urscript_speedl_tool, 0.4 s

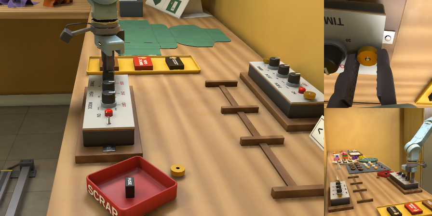R -128 319 917, 0 100 0, -42 0 91, 24. Camera 398, 1 42 91, 100 -3 0

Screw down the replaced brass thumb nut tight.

speedl(in_tool([-0.010, 0.001, 0.000, 0.01, -0.01, 0.79]), a=5)
rq_move(203)
